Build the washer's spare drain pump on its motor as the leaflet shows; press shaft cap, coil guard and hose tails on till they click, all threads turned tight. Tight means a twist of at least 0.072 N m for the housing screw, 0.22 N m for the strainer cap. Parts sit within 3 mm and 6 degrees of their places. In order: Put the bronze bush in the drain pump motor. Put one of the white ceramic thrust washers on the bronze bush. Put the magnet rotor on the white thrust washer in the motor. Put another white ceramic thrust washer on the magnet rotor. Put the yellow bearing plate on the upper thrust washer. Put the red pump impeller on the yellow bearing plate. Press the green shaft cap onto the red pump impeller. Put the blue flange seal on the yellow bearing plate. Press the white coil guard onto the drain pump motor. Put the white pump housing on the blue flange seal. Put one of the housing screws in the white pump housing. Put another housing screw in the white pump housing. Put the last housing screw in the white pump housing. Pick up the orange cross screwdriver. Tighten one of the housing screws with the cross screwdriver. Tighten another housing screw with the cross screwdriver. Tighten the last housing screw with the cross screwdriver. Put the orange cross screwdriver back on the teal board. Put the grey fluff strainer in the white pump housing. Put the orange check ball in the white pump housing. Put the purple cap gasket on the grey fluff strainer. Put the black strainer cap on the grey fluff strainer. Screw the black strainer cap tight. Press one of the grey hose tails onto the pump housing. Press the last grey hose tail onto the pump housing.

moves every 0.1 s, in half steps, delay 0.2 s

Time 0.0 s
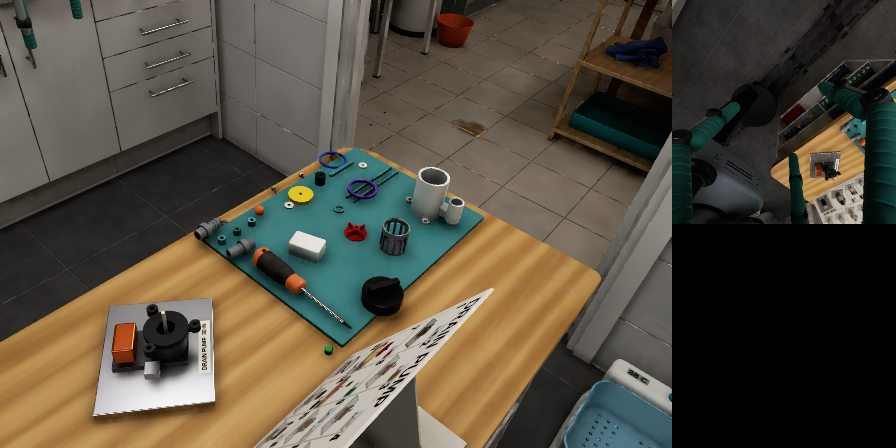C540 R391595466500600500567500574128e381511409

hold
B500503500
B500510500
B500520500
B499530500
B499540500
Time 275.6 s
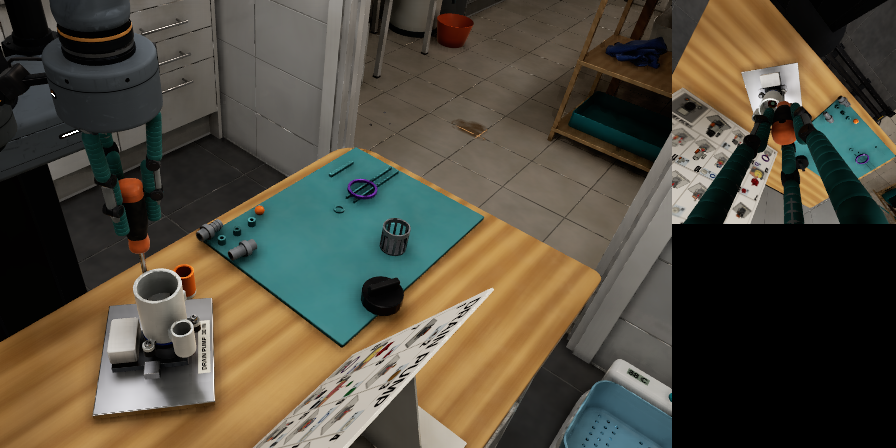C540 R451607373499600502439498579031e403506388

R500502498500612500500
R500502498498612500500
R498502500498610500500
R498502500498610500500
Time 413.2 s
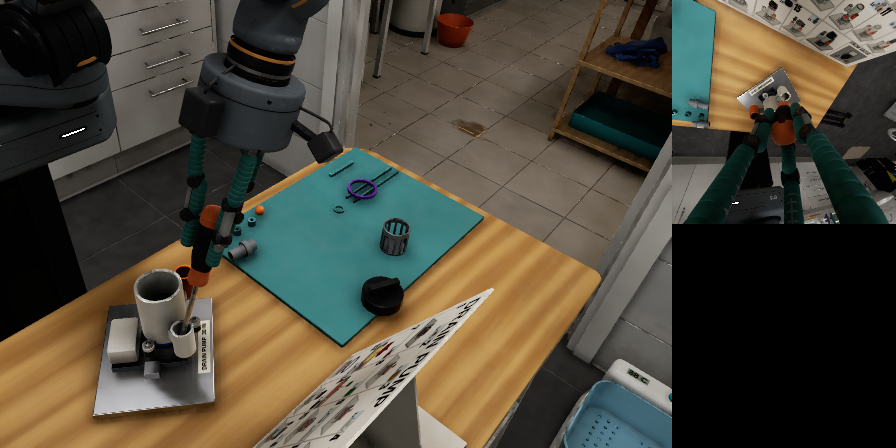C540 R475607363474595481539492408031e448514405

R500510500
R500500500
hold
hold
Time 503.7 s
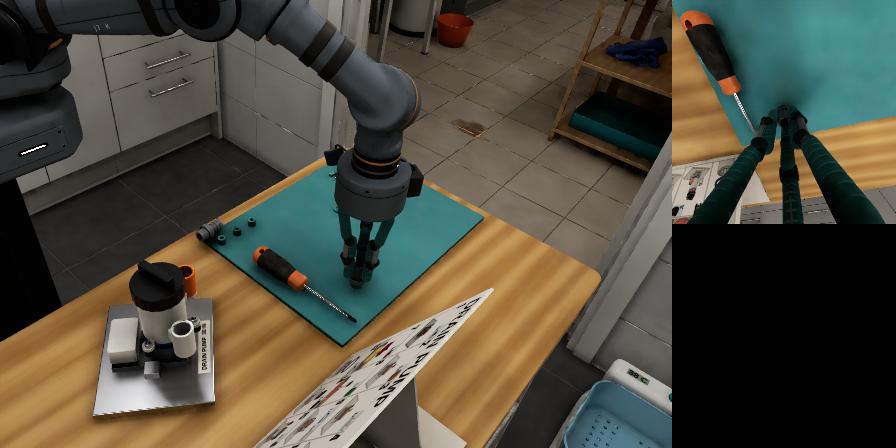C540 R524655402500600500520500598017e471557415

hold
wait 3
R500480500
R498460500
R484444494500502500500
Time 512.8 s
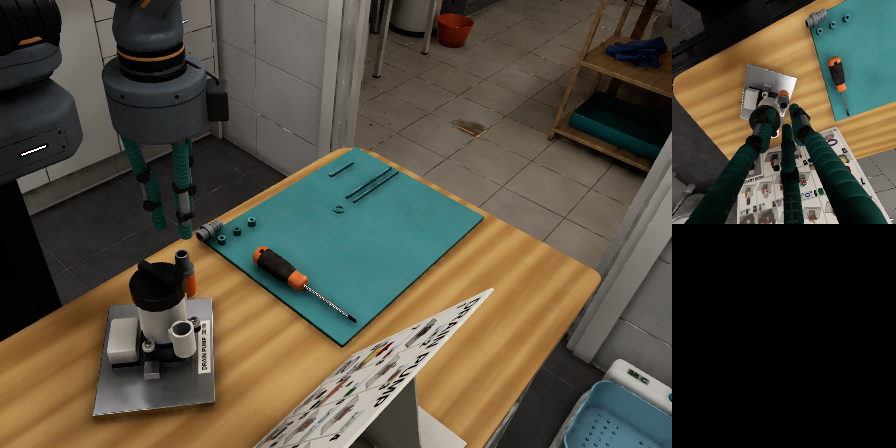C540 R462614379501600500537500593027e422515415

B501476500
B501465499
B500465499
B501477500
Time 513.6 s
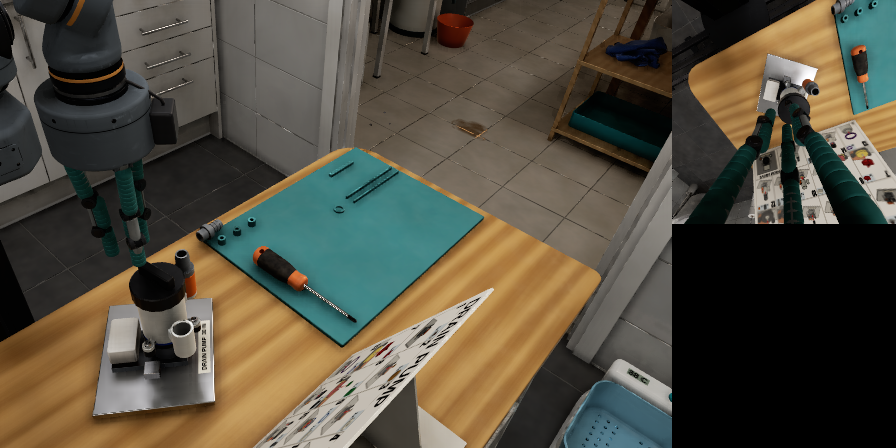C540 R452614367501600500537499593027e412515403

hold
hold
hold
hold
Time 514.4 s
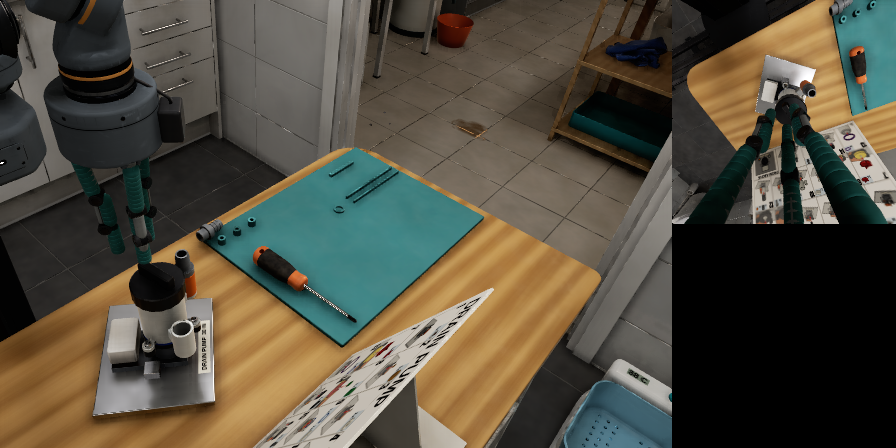C540 R453614368501600500537500593027e413515404

R506488534500502500500
R512504556500504500500
R518524578500508502500
R521538592500508502500
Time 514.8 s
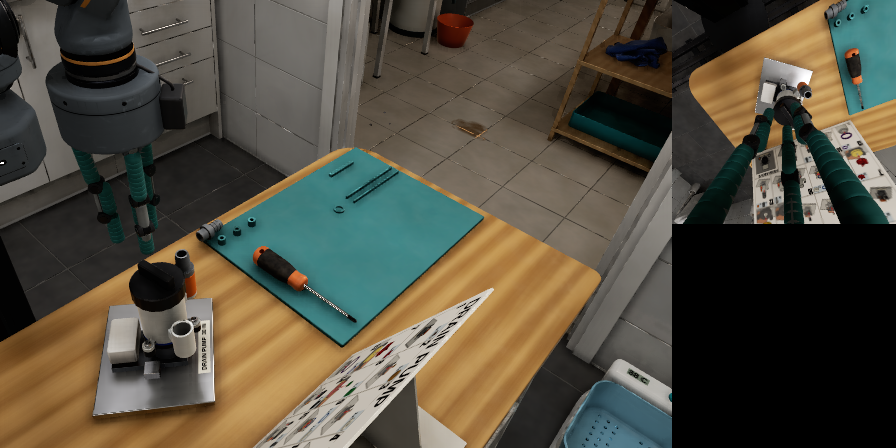C540 R453612372501600500538500592032e412514406

R521546598500508500500
R519550598500510500500e518504534
R519552600500510500500e528504532
R521554596498510502500e534510536
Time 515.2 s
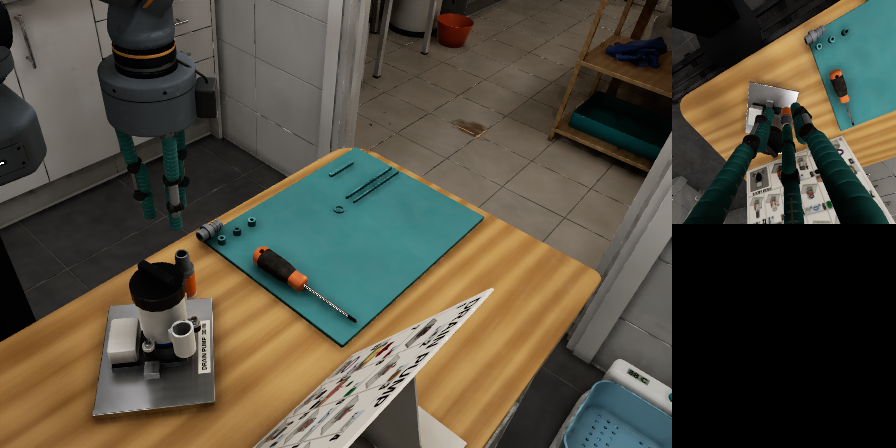C540 R458619391500600500544501590032e413515415

R519556598494510504500e546518542
R517558596492508504500e550526548
R517562590492508504500e552534552
R516562582492510504500e550542554
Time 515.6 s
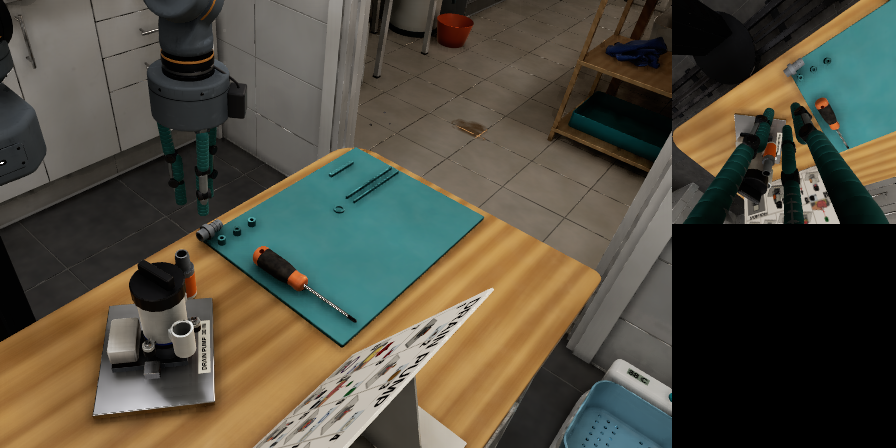C540 R462631412497600496551505586032e422518423

R512560566494508502500e550540544
R508556548496506502500
R506544522498504500500
R502528506500502500500
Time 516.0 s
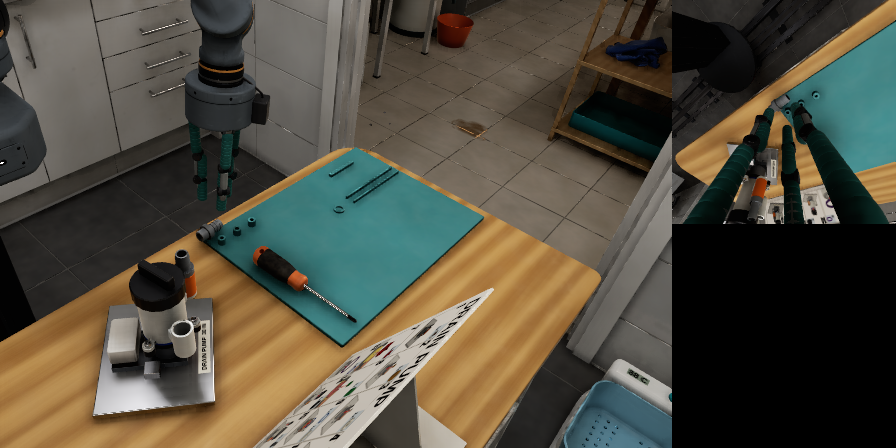C540 R465645430493599490556513582032e433526435

R500514500
hold
R500502498
hold
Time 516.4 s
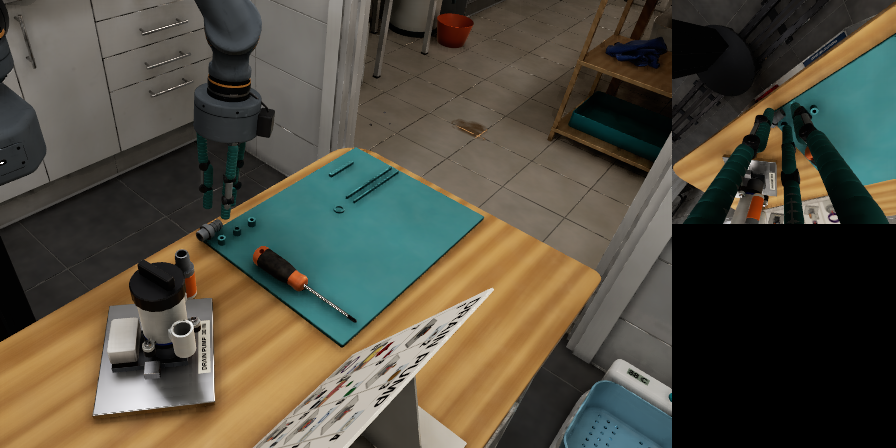C540 R466652433492599488557514581032e438531438

hold
R500500500
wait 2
R502508500490502506500
R504516500482502512500
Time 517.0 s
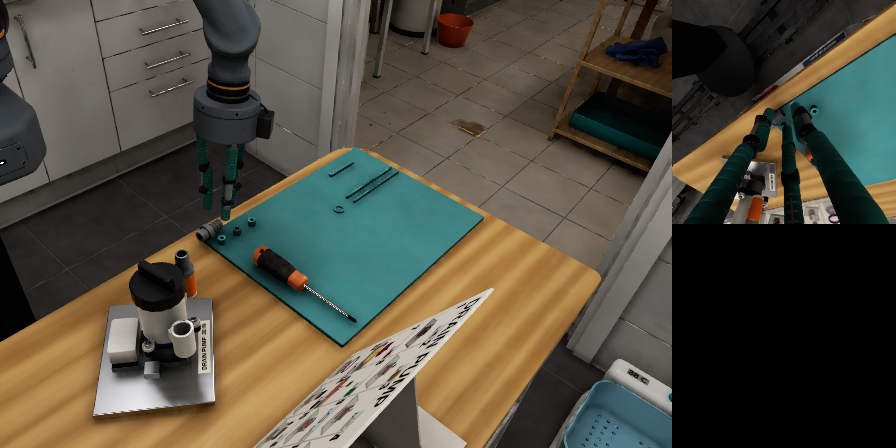C540 R466652433492599489557514581032e438531437

R502524498486502510500
R498528496
R496522494500498500500
R498514496500496498484
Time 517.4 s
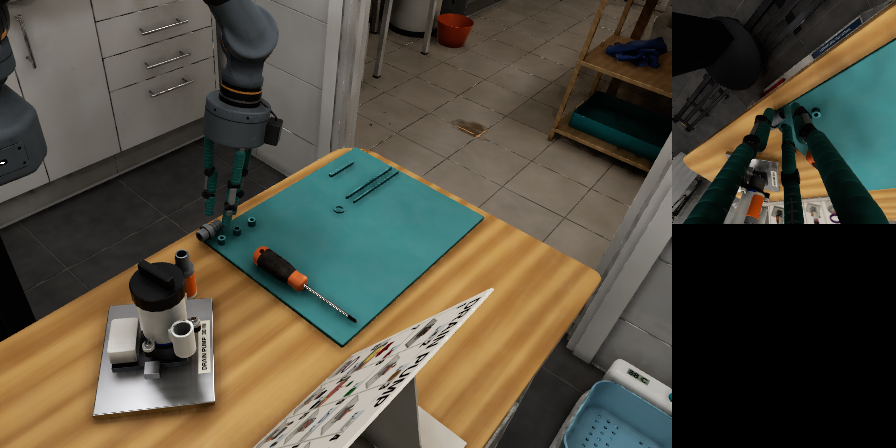C540 R466656433485597480557525578032e442537441

R498508500500500500500
R500502502500502500500
hold
hold
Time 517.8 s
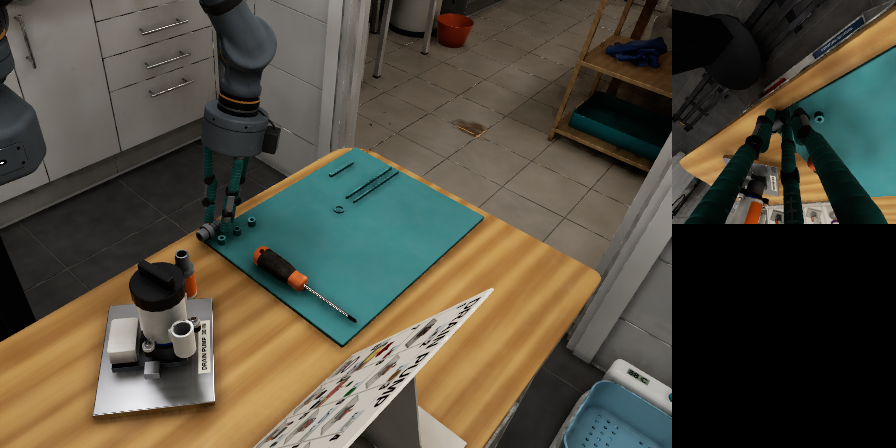C540 R466659432485597480557525578023e443539441

hold
hold
R500500500500500500505
hold
hold
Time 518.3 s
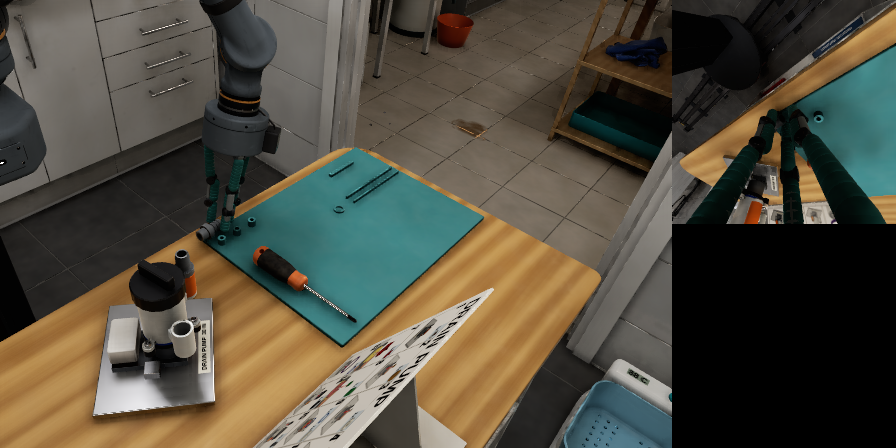C540 R466659432486597480557525578021e443539441

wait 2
R500484500
R500464500502500498500
R506448496512500492500
R518440492526500486500
R542442478538498478500
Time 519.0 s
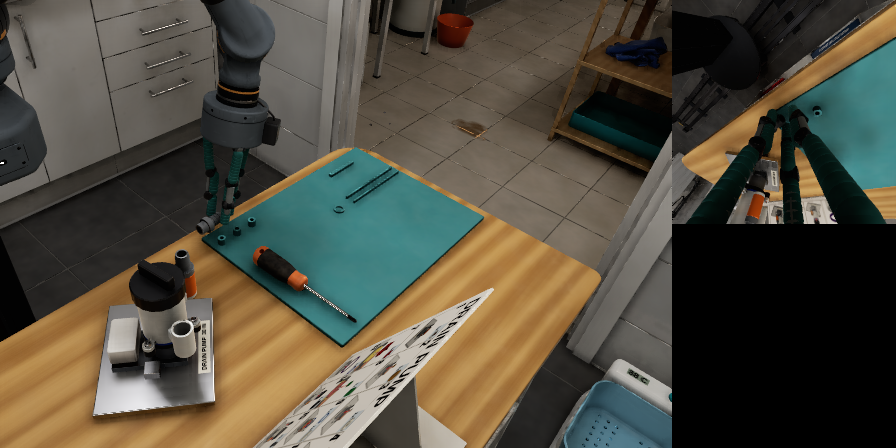C540 R466654432487598482557522579021e441536441

R564448464546498474500
R576460456548498472500
R580472452548498470500
R586478451550498468500
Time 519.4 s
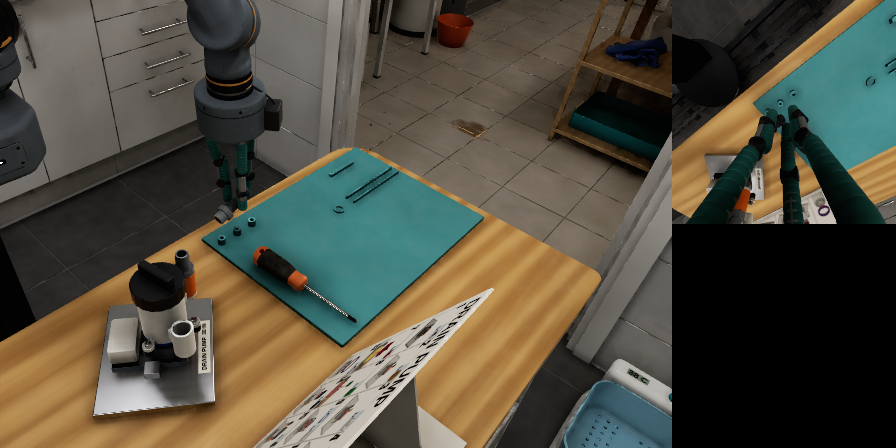C540 R476642427505599510557489581021e435524425

R594482447554498464500e533548384
R600488443556498460500e543572374
R602492441556500458500
R602500439556502458500
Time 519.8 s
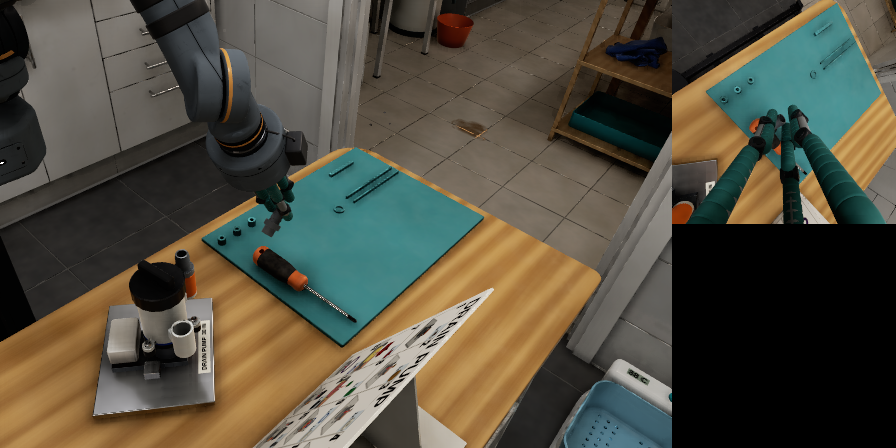C540 R495638417526585546548447570021e440528402

R598510441556502460500
R582522450550502462500
R556536462542502468500
R534540478532502476500
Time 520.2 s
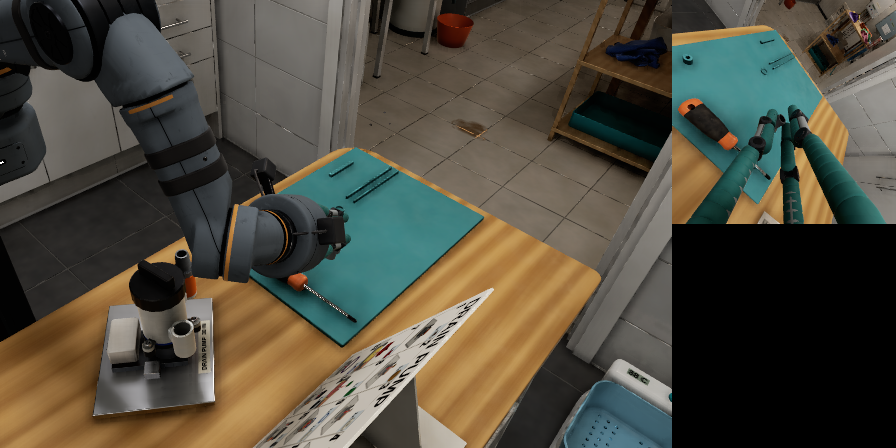C540 R516638404544550575528413542021e453551374

R516534490520504484500
R504524498512504492500
R500512502
hold
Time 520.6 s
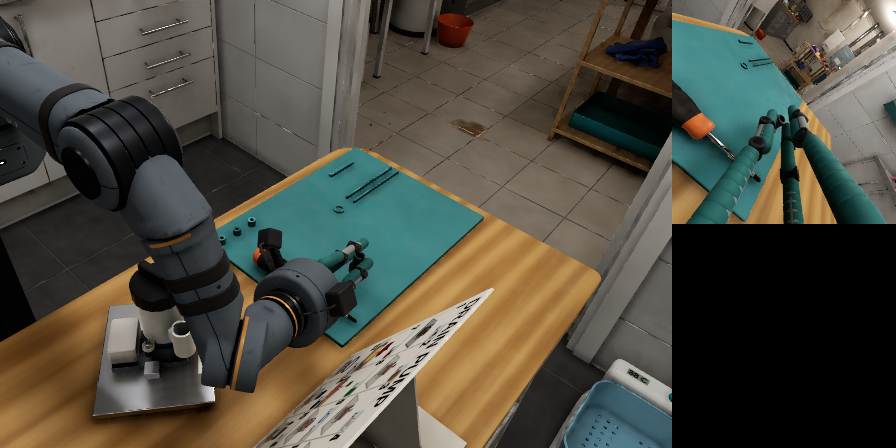C540 R522646400551526582513403522021e458578361

R500502500
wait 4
R500502500
R500506500
R500508500
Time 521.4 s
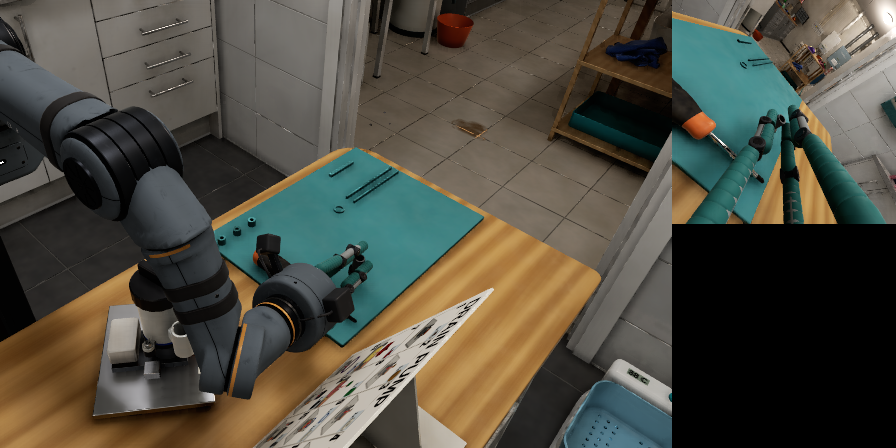C540 R522647400551525582513403521021e458581361

R500510500
R500510500
R500510500500500498500
R500510498
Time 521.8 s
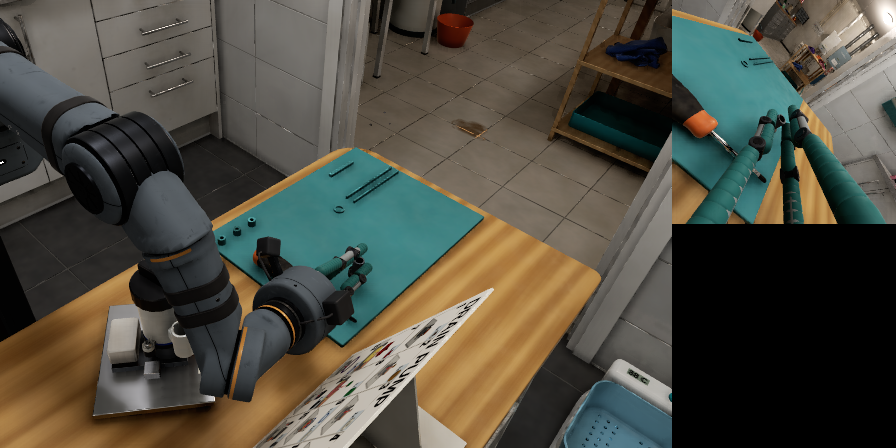C540 R522648400551525582513403521021e458582360

R500510500
R500510500
R500508500
R500508500
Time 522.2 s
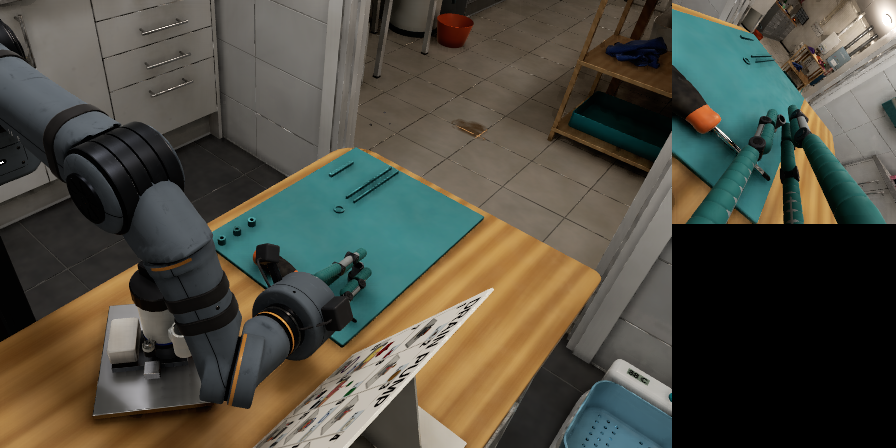C540 R522651400551524582512403521021e458585360

R500500500
hold
hold
hold
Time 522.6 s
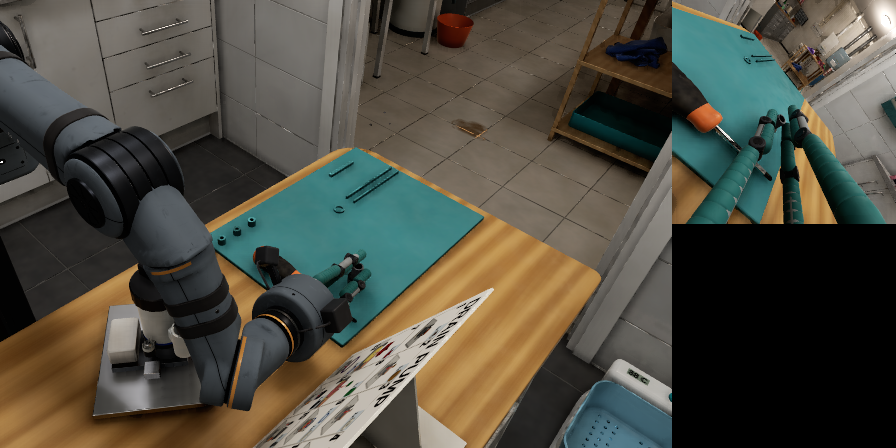C540 R522651400551524582512403520021e458586360

hold
hold
R500500502500500500514
hold
hold
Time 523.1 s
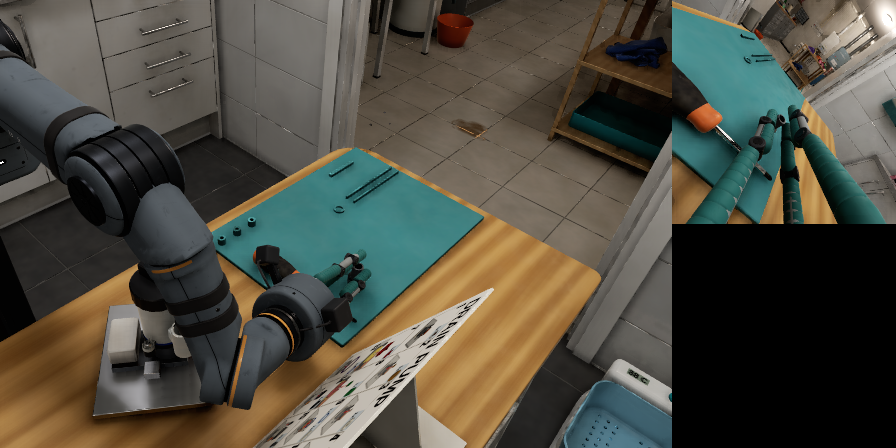C540 R522651400551524582512403521021e458585360

hold
hold
hold
hold
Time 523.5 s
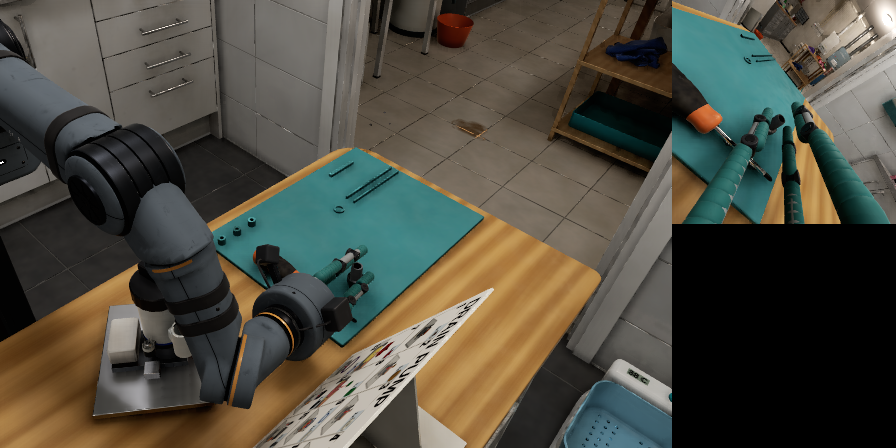C540 R522651400551524582512403521035e458585360

hold
R494486490
R488472482500500500494
R488468478496500502500
R490474484490498502500
R496482492474494502500
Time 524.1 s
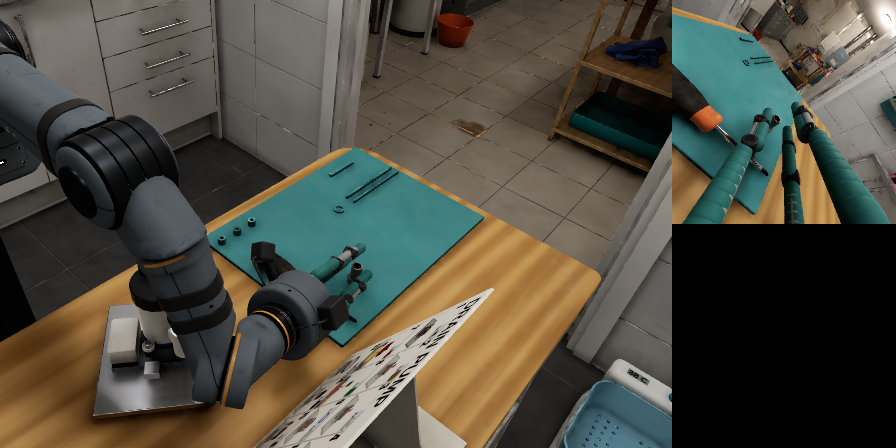C540 R521647398552525582513403521032e457582359

R500490500454490504500
R504496512434484510500
R506498518420478514500
R508498518416470516500
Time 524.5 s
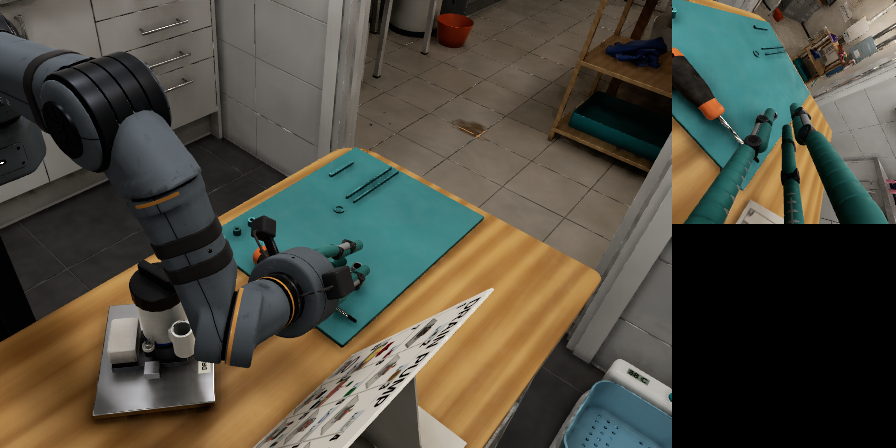C540 R520644396546547575513412546029e456568362

R510500516418466520500
R514500514422464522500
R514500512426464524500
R510504508438468524500
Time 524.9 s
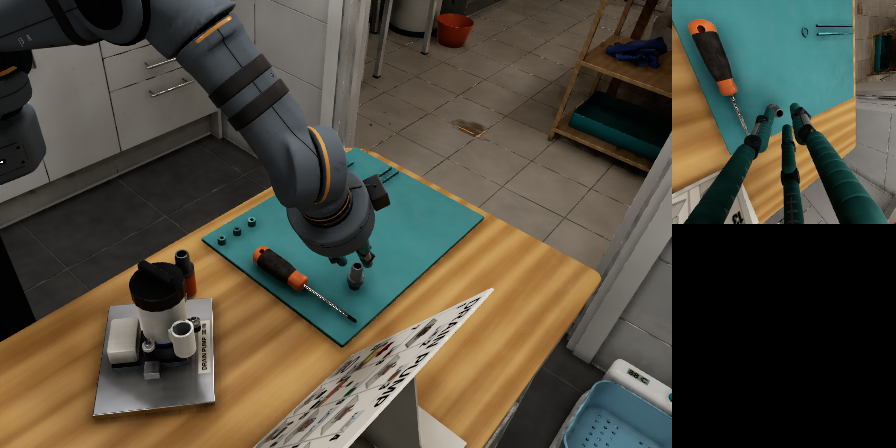C540 R521644400523588541505457590029e458547385

R506508504452474522500
R502512500470484516500
R500514498484494508500
R500510498494498502500
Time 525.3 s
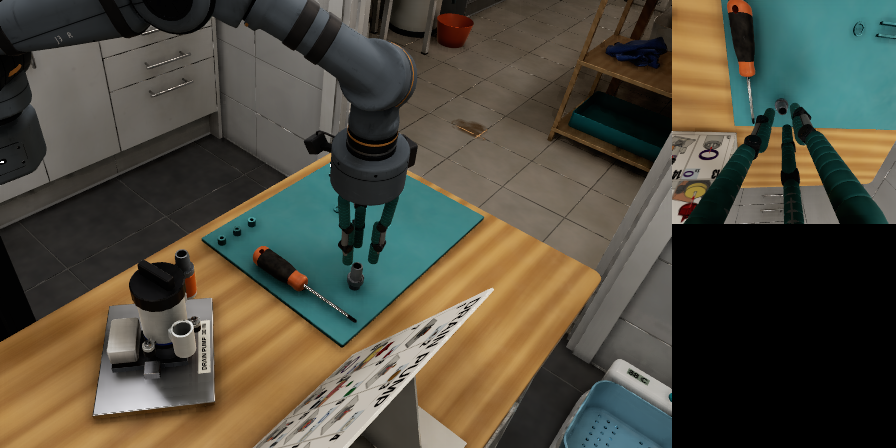C540 R523645402502600504488496599029e465550402

R500504500498498500500
hold
hold
hold
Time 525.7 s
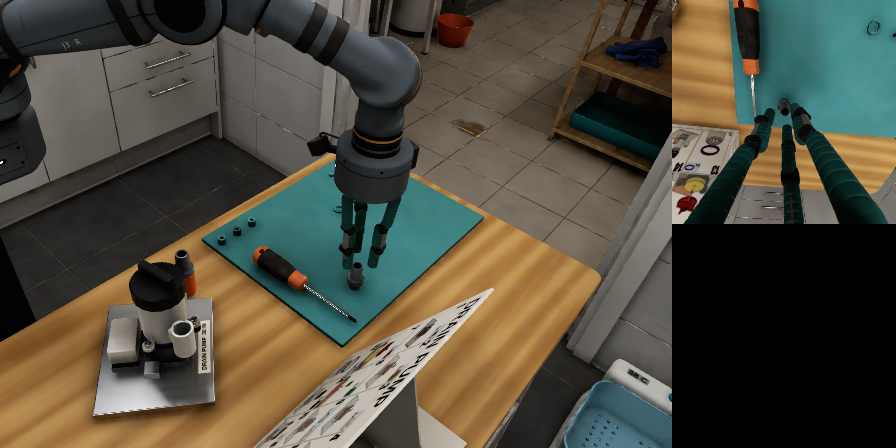C540 R523646401500600500486500599029e467554405

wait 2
R500512502
R500524504
R500532504
R500532502
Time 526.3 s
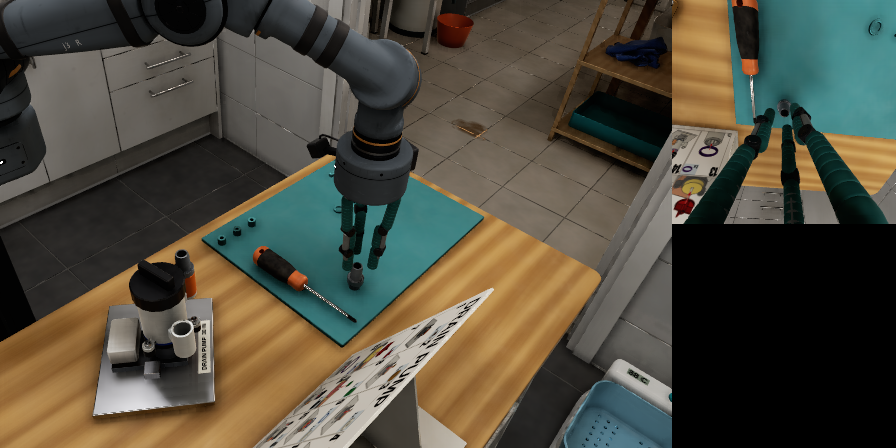C540 R523648401500600500486500599029e467555405

R500522500
R500514500
hold
hold
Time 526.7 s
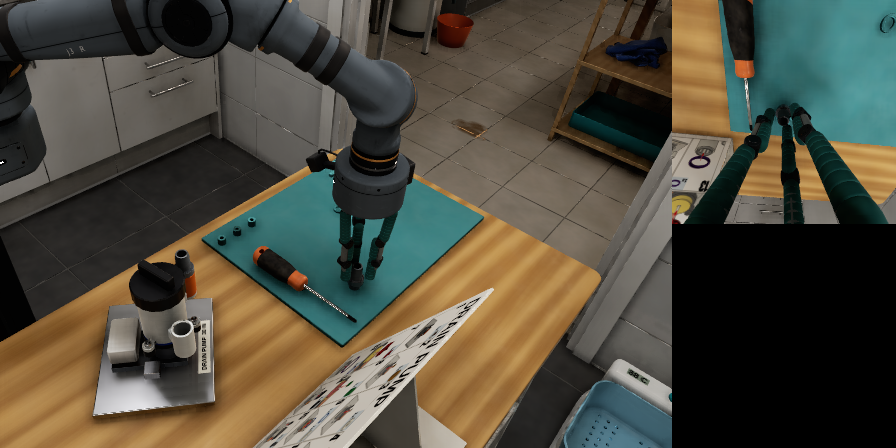C540 R523654402500600500486500599029e468558405

hold
R500500500500500500484
hold
hold
hold
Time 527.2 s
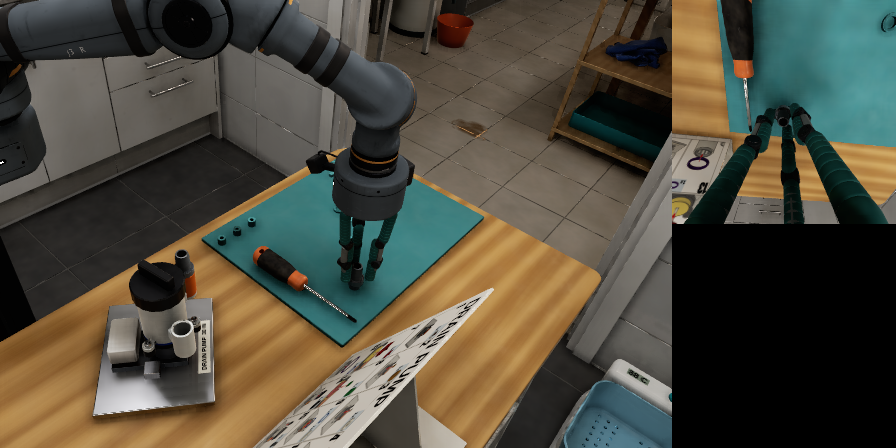C540 R523654402500600500486500599027e468559405

hold
hold
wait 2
R500482500
R498462498
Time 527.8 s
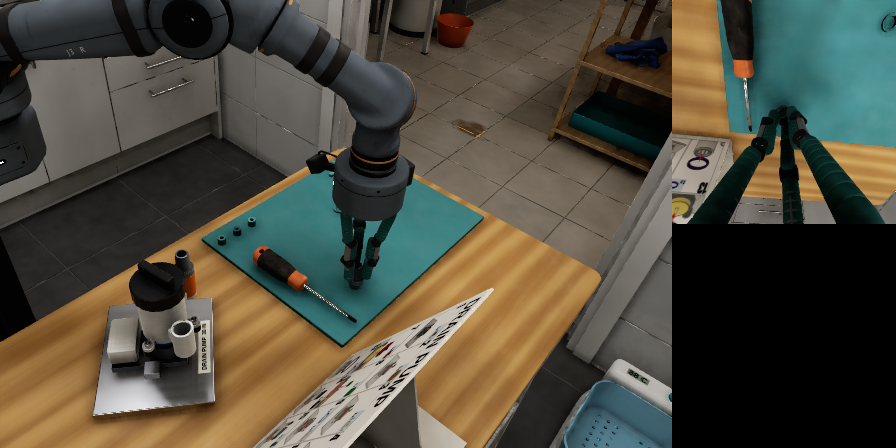C540 R523654402500600500486500599017e468559405

R488448492500504500500e488468502
R476444482500510502500
R456440466500516502500
R436438448500518502500
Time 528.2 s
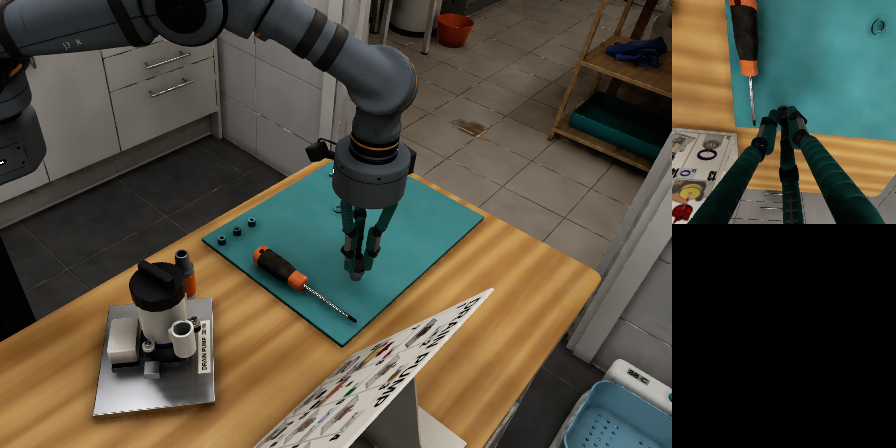C540 R522647401501600500487500599016e466554405

R424440438500520502500
R420442434500520502500
R418448434500520504500
R416450432500522504500
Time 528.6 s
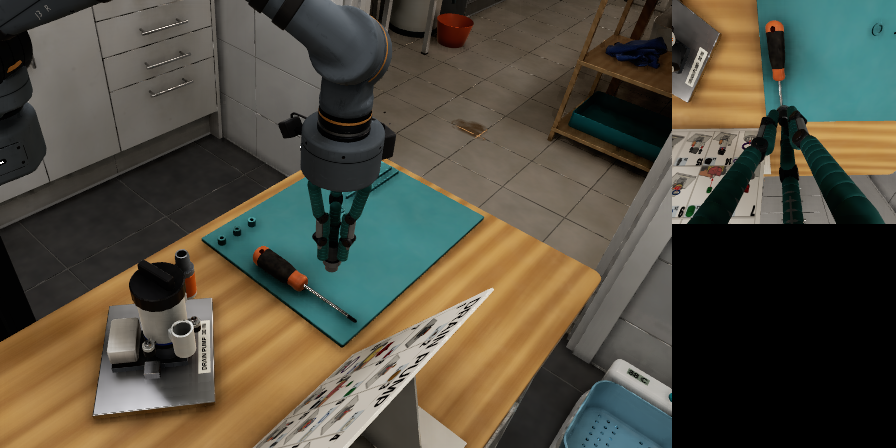C540 R510634391501600500500500600016e456537401

R416452430500522504500
R414454431500520504500
R414456431500520504500
R418460432500520502500
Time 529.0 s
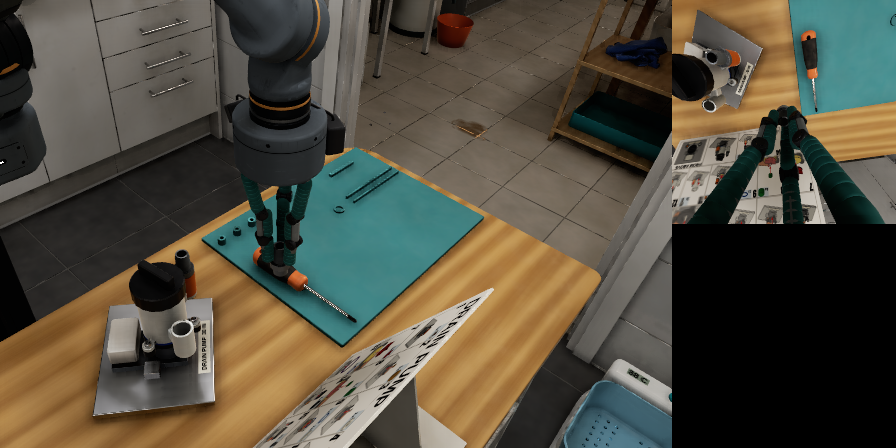C540 R492622376501600500516500599016e441523395

R424470436500518502500e452480486
R434482446500516504500
R454500462498512504500
R470520474498508502500
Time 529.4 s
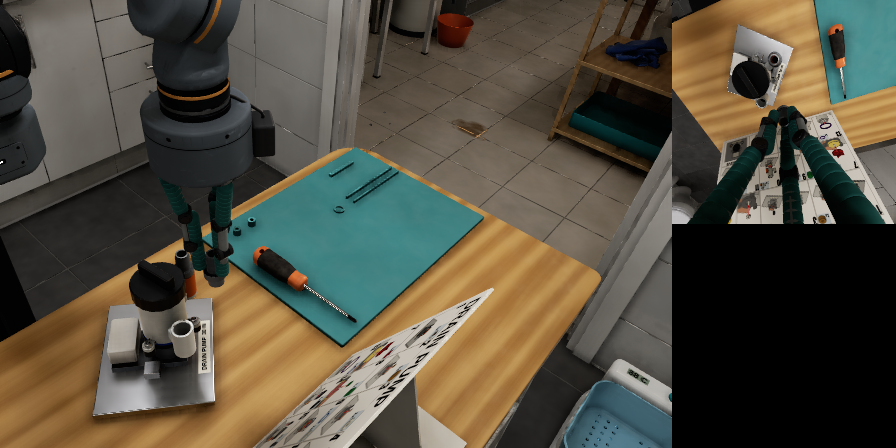C540 R474614362502600501530499595016e428516391

R486538486500506502500
R496548496
R500542500
R500530500
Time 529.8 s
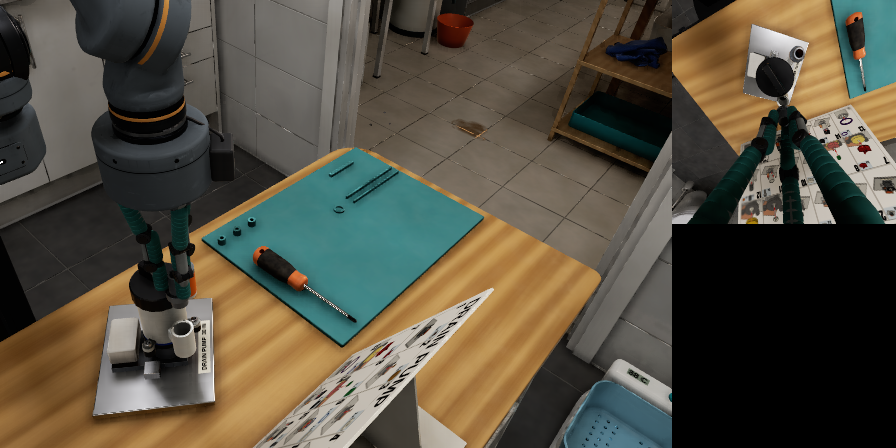C540 R466617356500600500537500593016e426516388

R500516500
R500506500
hold
hold
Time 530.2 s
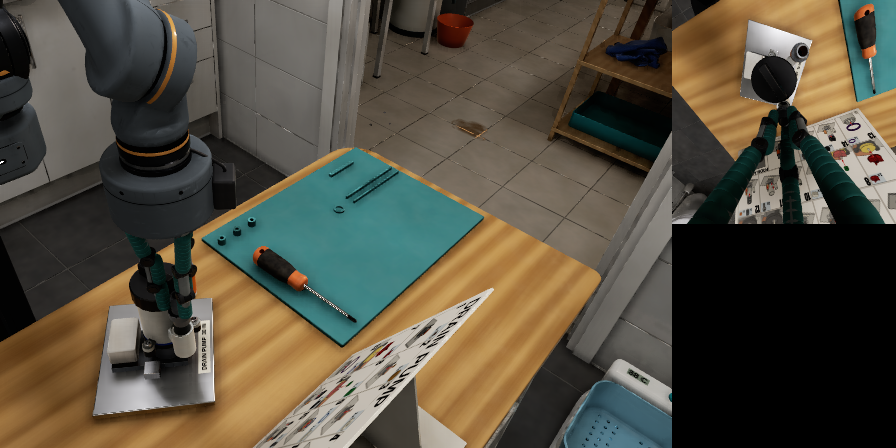C540 R466625356500600500537500593016e429518387

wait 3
R500502500
R498508500
R498510500
R500510500
R500510500
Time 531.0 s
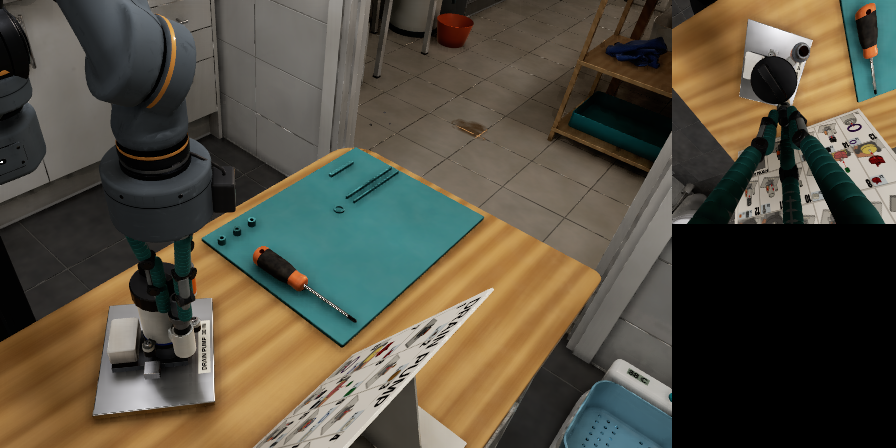C540 R466626356500600500537500593016e429518386

R498510500
R498510500
R500510500
R500510500
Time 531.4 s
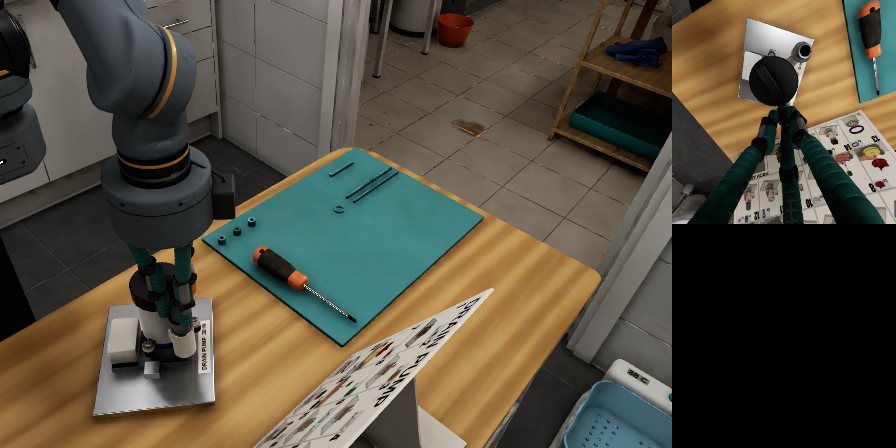C540 R466628356500600500537500593016e430519386

R500508500
R500506500
hold
hold
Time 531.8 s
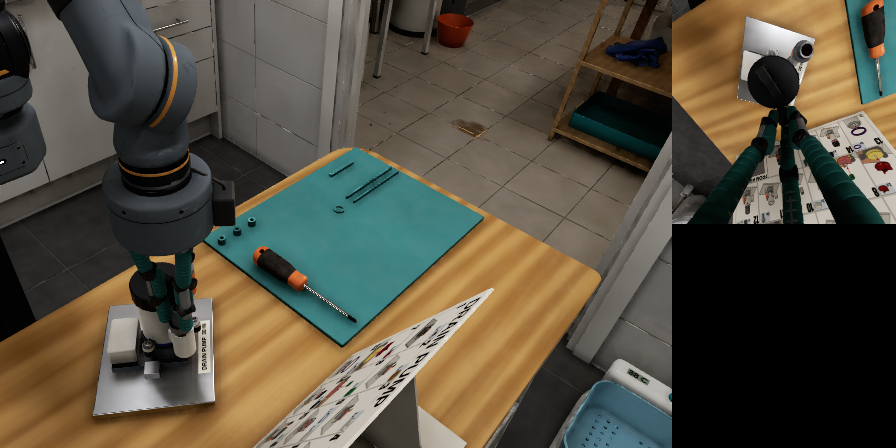C540 R466630356500600500537500593016e430520385

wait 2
R500504500
R500508500
R500510500
R500512500
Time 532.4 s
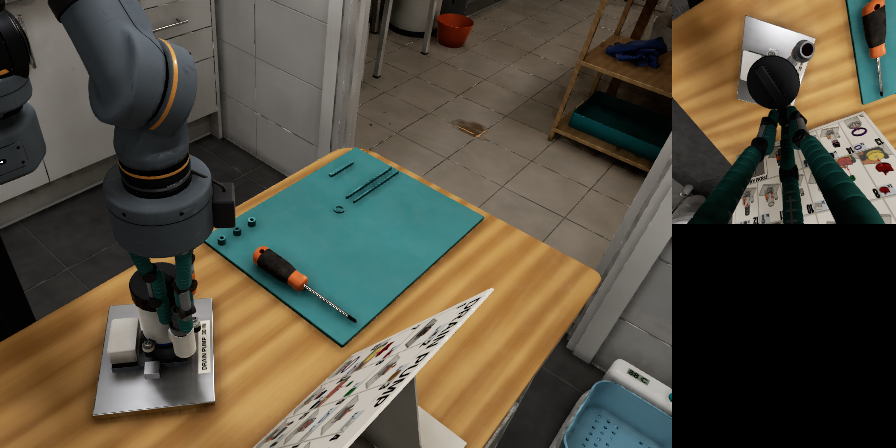C540 R466631356500600500537500593016e431520385

R500516502
R500520502
R500524502
R500524500
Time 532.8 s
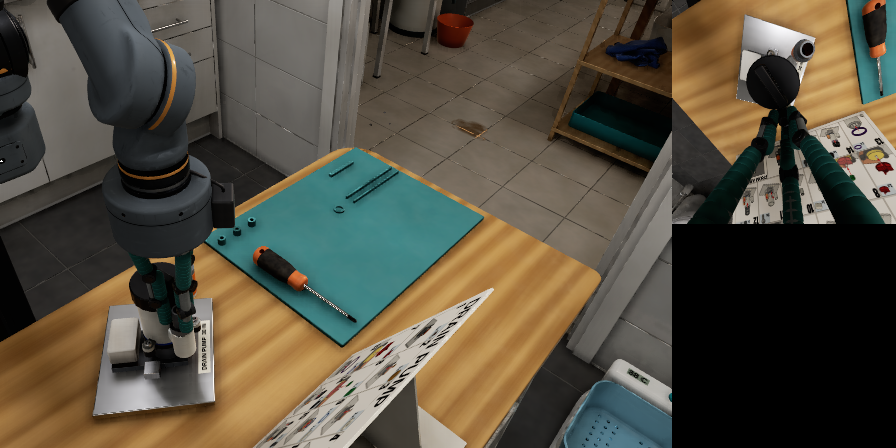C540 R466631356500600500537500593017e431520385

R500518500
R500518500500500500500
hold
hold
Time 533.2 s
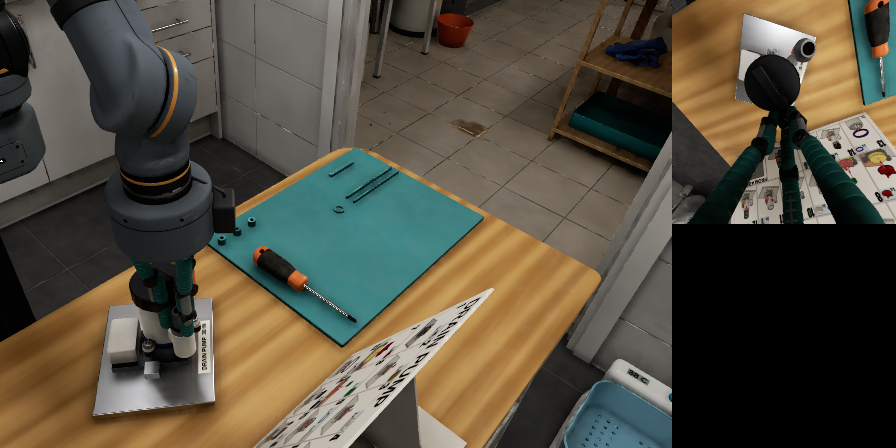C540 R466632356500600500537500593016e432521384

R500512500
R500506500
R500500500
R500496500
hold
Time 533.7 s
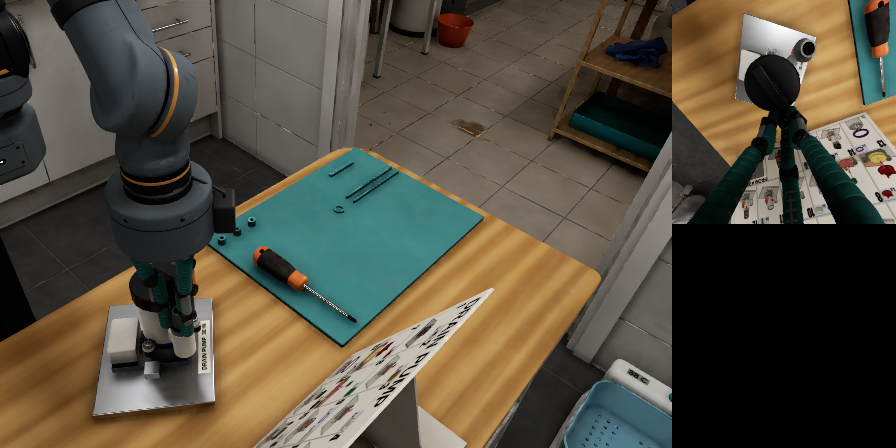C540 R466632356500600500537500593016e431521385

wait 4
R500500500
hold
hold
hold
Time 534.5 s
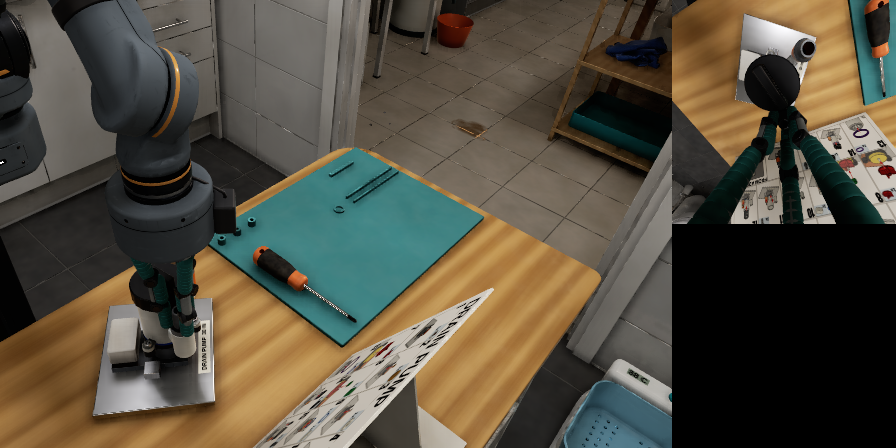C540 R466632356500600500537500593016e431521385

R500500500500500500510
R500500500500500500509
hold
hold
hold
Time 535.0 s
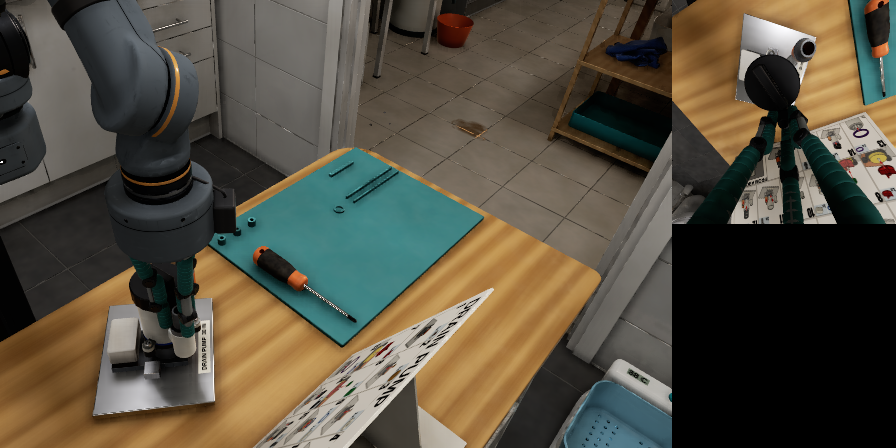C540 R466632356500600500537500593022e431521385

hold
R498482502
R498460502
R500442500
R498432500500500500534
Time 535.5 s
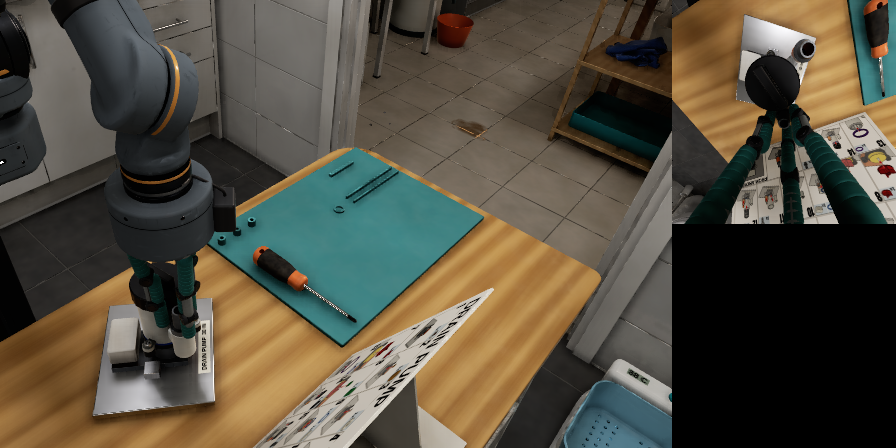C540 R466631356500600500537500593026e431520385

R492430506
R482430516
R466424530
R452418540
